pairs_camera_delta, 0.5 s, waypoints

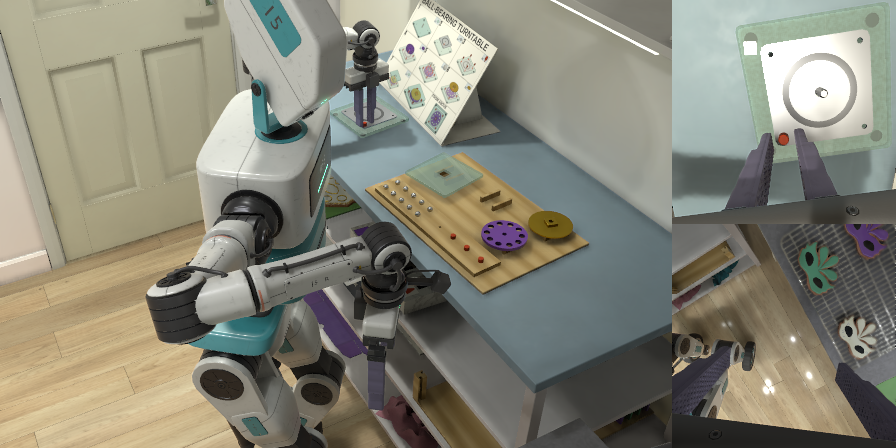R 76 240 1322, 2 79 61, -18 60 -78, 128. L 82 -296 2283, 2 79 61, 84 -35 43, 26. Base. Camera 1194, -2 -79 -61

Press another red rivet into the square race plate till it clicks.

R: position x=+0 y=+1 z=+0 | L: position x=+26 y=+12 z=-82 | base forward=+0 left=+0 turn_left=+0.0
